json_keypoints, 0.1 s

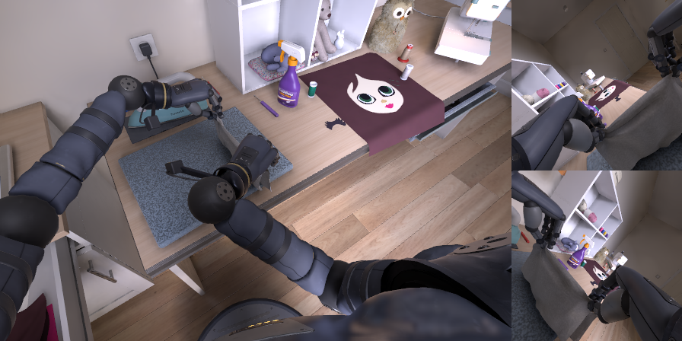R 454 -136 908, 35 -35 -87, 61 -62 49, 0, tips 17 37 124, 22 50 126, 6 49 126, -12 44 120, -27 49 109. L 632 -82 908, 6 -49 -87, -10 86 -49, 0, tips 15 -38 124, 22 -51 126, 3 -46 125, -11 -45 119, -28 -49 109. Base. Head -18 55. Camera 119 -23 1361, 55 -18 -82, -31 -95 0
{"right": {"points": [411.8, -94.1, 1012.2, 447.4, -129.3, 902.7, 459.7, -141.7, 912.5], "thumb": [17.1, 36.8, 124.1], "index": [21.7, 50.3, 125.7], "middle": [5.7, 48.8, 125.6], "ring": [-12.1, 43.7, 120.3], "little": [-27.2, 48.7, 109.2]}, "left": {"points": [624.8, -23.3, 1012.6, 631.1, -73.3, 903.2, 633.1, -90.6, 913.0], "thumb": [15.0, -37.8, 124.0], "index": [21.5, -50.7, 125.8], "middle": [2.6, -45.8, 125.0], "ring": [-11.5, -44.7, 119.5], "little": [-27.7, -49.4, 109.2]}, "base": [0.0, 0.0, 0.000], "head": [-0.316, 0.958]}

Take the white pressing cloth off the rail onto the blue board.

{"right": {"points": [407.4, -78.2, 1009.6, 442.4, -113.3, 899.9, 454.7, -125.7, 909.6], "thumb": [18.5, 65.5, 111.1], "index": [19.0, 32.9, 117.7], "middle": [5.1, 39.5, 120.5], "little": [-27.3, 48.7, 109.2]}, "left": {"points": [621.1, -8.5, 1009.6, 626.7, -57.6, 899.8, 628.8, -74.9, 909.5], "thumb": [18.5, -64.6, 112.2], "index": [18.9, -31.6, 116.7], "middle": [4.4, -38.5, 120.7], "ring": [-11.5, -45.0, 119.6], "little": [-27.7, -50.0, 109.2]}, "base": [0.1, 0.0, 0.000]}
